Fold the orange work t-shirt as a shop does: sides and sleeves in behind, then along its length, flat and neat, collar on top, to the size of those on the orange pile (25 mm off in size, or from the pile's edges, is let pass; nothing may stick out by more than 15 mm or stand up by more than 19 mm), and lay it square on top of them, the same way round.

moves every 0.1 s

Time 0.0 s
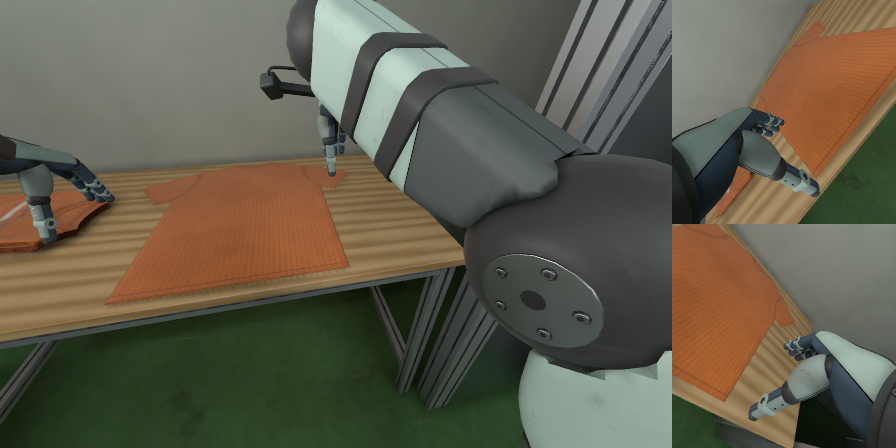C535 R495539357500600501493499600081t513490603i518589604m503590605r489590602e527520273 L409546324499600500507500400081t513510603i518411604m503411605r489410602e453511257 E496535

R501499499 L501499499
R501498499 L501498499
R501496499e500497501 L501495499e500496501
R501492499e501491501 L501491499e500492501
R502487498e501487501 L501487499e501487501
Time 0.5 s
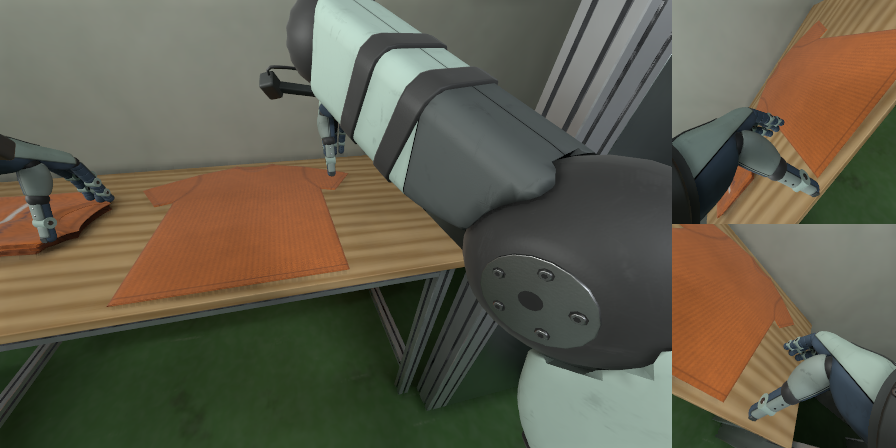C535 R495539357500600500493500600081t513490603i518589604m503590605r489590602e527520273 L409546324499600500507500400081t513510603i518411604m503411605r489410602e453511257 E496535

R502483498e500484502 L502483499e500484501
R501479499e499482502 L501479499e500481501
R501476499e498481502 L501476499e498479501
R501473499e497482503 L501473499e497478500
R501475499e498482503 L501474498e497479500
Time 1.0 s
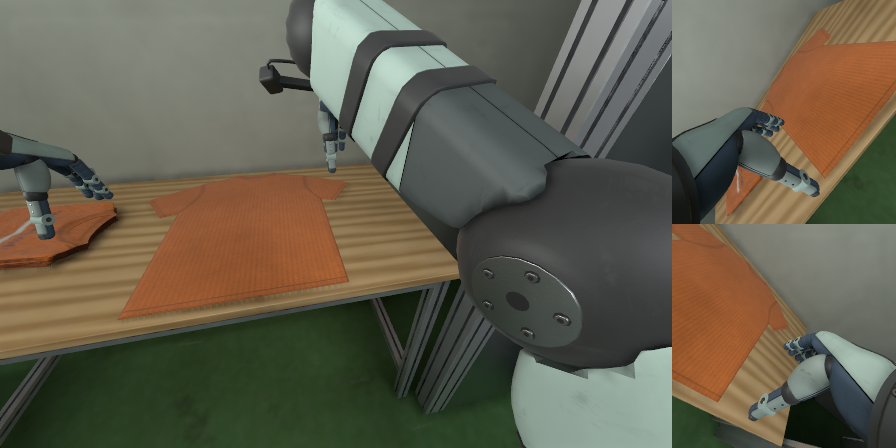C535 R495537357500600501493499600081t513490603i518589604m503590605r489590602e526522274 L409545324499600500507500400081t513510603i518411604m503411605r489410602e453512257 E496535

R501479499e499481502 L501478498e499480501
R501480499e500480501 L501479499e500480501
R501479499e500480502 L501479500e500480501
R502478498e500480502 L501478499e499480501
R501479498e499481502 L501478499e499480501
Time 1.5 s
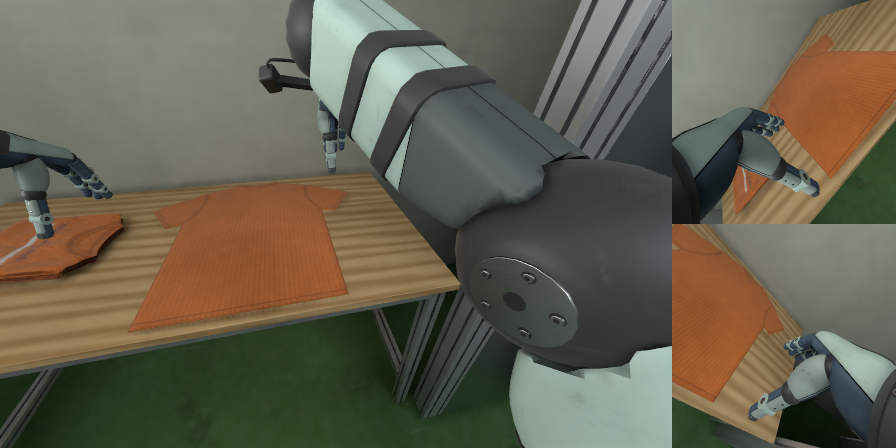C535 R495537357500600500493500600081t513490603i518589604m503590605r489590602e526522274 L409545324499600500507500400081t513510603i518411604m503411605r489410602e452512256 E496535

R501479499e500481502 L501479499e500480501
R501479499e499481502 L501479499e500480501
R502479499e500480502 L501479499e500480501
R502479498e500480502 L501478499e499480501
R501479498e500480501 L502478499e500480501
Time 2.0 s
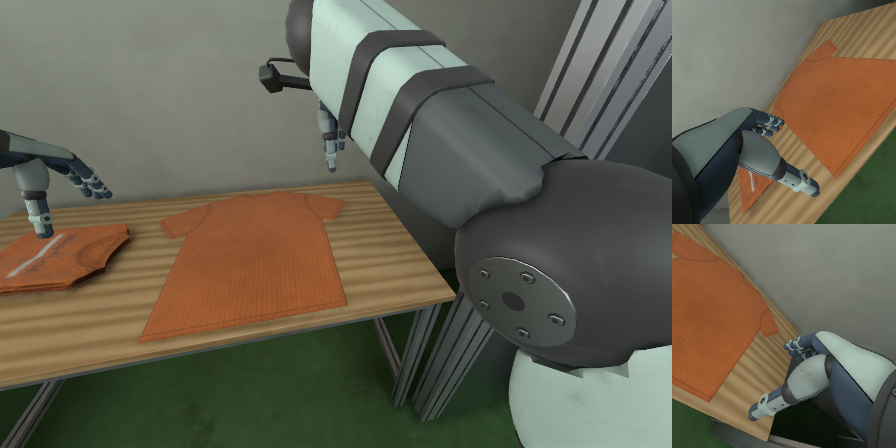C535 R495537357500600500493500600081t513490603i518589604m503590605r489590602e526521274 L409545324499600500507500400081t513510603i518411604m503411605r489410602e452511256 E496535

R501480499e500480501 L502479498e500480502
R502479499e499481502 L501479498e500480501
R502479499e500481502 L501479499e500480502
R501479498e499481502 L501478499e499480501
R501478498e499481502 L501478499e499480501
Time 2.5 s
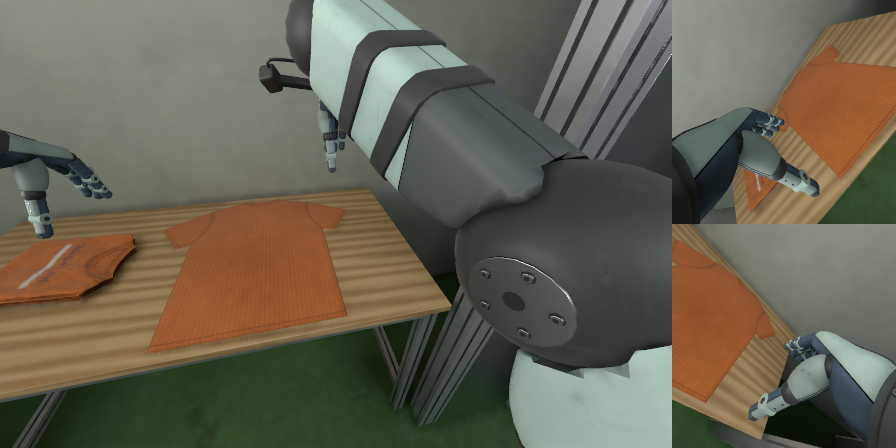C535 R495537357500600500493500600081t513490603i518589604m503590605r489590602e526522274 L409545324499600500507500400081t513510603i518411604m503411605r489410602e452512256 E496535

R501480498e500480501 L501479499e500480501
R501480499e500480501 L501480499e500480502
R502478499e499481502 L502478499e499480501
R502479499e499481502 L502478499e499480501
R501480498e500481502 L501479498e500480501
